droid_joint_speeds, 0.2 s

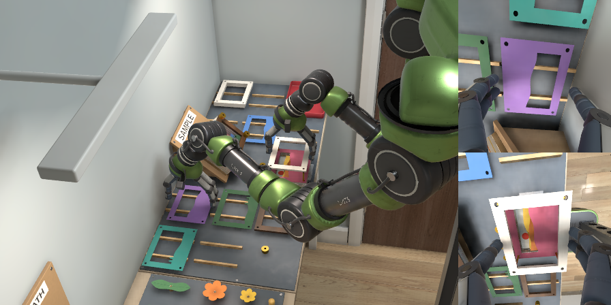R joints 20 -18 138 13 -82 162, 375 -301 79, 0 0 -100, -100 -1 0, 104, tips 0 -61 146, 12 61 147, -12 61 147. L joints -36 33 67 -25 -67 -140, 622 -118 32, 0 0 -100, 100 2 0, 113, tips 0 66 146, 12 -64 147, -12 -64 147. Torso joints 593. Base. Camera 158 946 1128, 24 -74 -63, -97 -24 -8

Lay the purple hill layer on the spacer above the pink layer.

[0.01, -0.01, -0.03, 0.01, 0.04, -0.02, 0.29, 0.000, 0.000, 0.000, 0.000, 0.000, 0.000, 0.000, 0.000, 0.000, 0.00, 0.00, 0.00, 0.00, 0.00, 0.00, 0.11, 0.000, 0.000, 0.000, 0.000, 0.000, 0.000, 0.000, 0.000, 0.000, 0.000, 0.000, 0.000, 0.00]
